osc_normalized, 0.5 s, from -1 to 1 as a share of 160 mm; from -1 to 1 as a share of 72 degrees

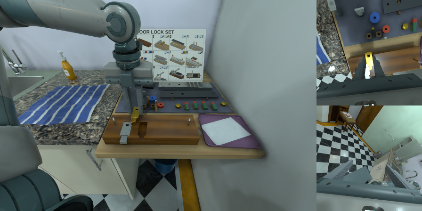R -145 -1 443, -37 78 -51, 60 62 52, 128. L 400 232 67, 1 1 -100, 34 -94 0, 25. Base. Head 22 39. Camera 132 34 349, 72 30 -63, 38 -92 0

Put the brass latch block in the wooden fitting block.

[0.000, -0.002, 0.000, 0.000, 0.000, 0.000, -1.00, -0.158, -0.182, -0.013, -0.002, -0.003, 0.016, 0.79, 0.000, 0.000, 0.000, 0.000, 0.000]
